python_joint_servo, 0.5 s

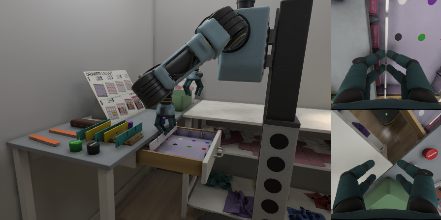R joints 61 88 -70 133 83 -84 -3, 342 -314 219, 0 0 -100, 66 75 0, 46, tips 19 -31 131, 19 32 131, -19 31 131, -19 -31 131. L joints 45 27 -79 108 50 -90 81, 351 37 79, 0 -2 -100, -100 -8 0, 0, tips 19 7 129, 19 -6 130, -19 -6 130, -19 7 130. Torso joints 700. Base. Camera -50 875 384, 42 -88 -21, -90 -44 2
right.servo_j([1.060, 1.527, -1.221, 2.323, 1.442, -1.469, -0.048])
right.gripper.move(0.046)
right.move_thumb(0.019, -0.031, 0.131)
right.move_index(0.019, 0.032, 0.131)
right.move_middle(-0.019, 0.031, 0.131)
right.move_ring(-0.019, -0.031, 0.131)
left.servo_j([0.794, 0.468, -1.378, 1.885, 0.865, -1.575, 1.421])
left.gripper.move(0.000)
left.move_thumb(0.019, 0.007, 0.129)
left.move_index(0.019, -0.006, 0.130)
left.move_middle(-0.019, -0.006, 0.130)
left.move_ring(-0.019, 0.007, 0.130)
torso.move(0.700)
base.move(0.000, 0.000, 0.000)

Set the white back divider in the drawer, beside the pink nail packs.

right.move_middle(-0.019, 0.032, 0.131)
right.move_ring(-0.019, -0.032, 0.131)
left.servo_j([0.776, 0.456, -1.435, 1.894, 0.741, -1.558, 1.472])
left.move_thumb(0.019, -0.016, 0.115)
left.move_index(0.019, 0.030, 0.101)
left.move_middle(-0.019, 0.030, 0.101)
left.move_ring(-0.019, -0.030, 0.101)
